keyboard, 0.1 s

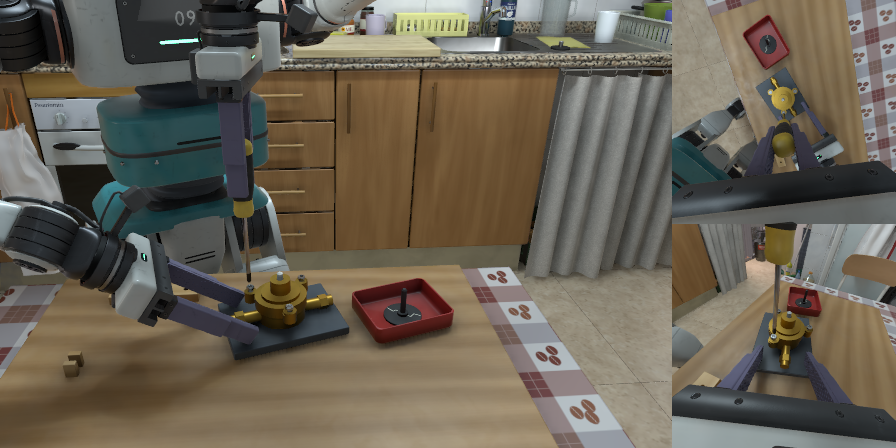R -129 441 609, 75 60 28, 35 0 -94, 76. L -118 260 638, 0 100 -1, -5 -1 -100, 28. Base. Camera 484, 0 45 89, 100 0 0

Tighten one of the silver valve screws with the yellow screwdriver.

L> f3 x28
